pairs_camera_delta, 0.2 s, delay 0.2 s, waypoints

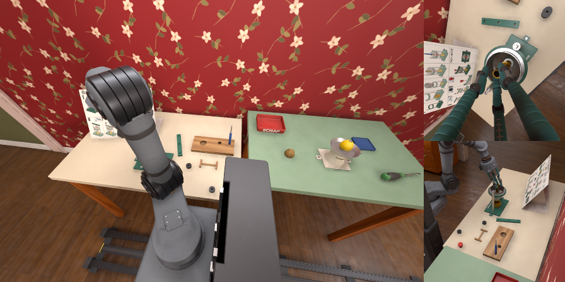R -326 -31 754, -2 32 95, 88 45 -13, 27. Base. Camera 755, 0 -67 -74

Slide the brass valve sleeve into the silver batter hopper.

position x=+0 y=+4 z=+3 rotation rx=-0.2 ry=+0.3 rz=+0.4 grip=-7 | base forward=+1 left=+0 turn_left=+0.0
